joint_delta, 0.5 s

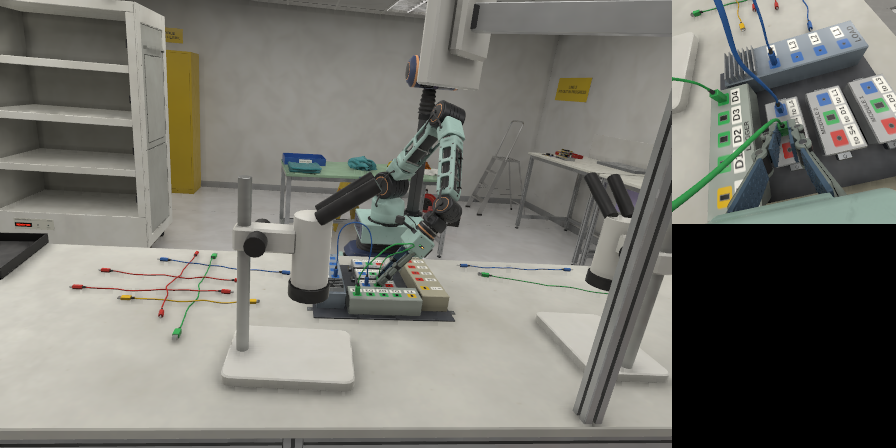R joints -34 35 -32 112 -26 46 116, 475 -97 64, -1 -59 -81, -100 0 1, 15. Torso joints 428. Base. Camera 1641 -389 606, -95 11 -31, 9 99 8

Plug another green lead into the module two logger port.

R505481504499507510486511 B500500500
